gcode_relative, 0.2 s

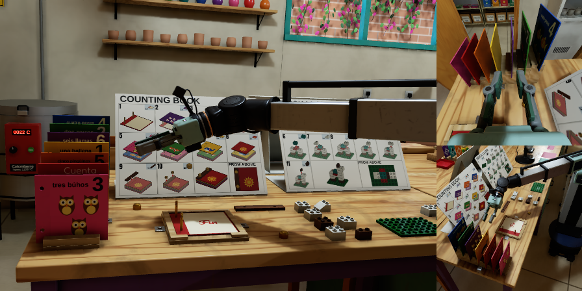R 813 -541 1023, 94 1 -35, 1 -100 0, 26. Camera 870 413 1202, -23 -96 -17, -97 23 5

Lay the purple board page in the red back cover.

G91 G1 X4.5 Y-2.1 Z-2.4
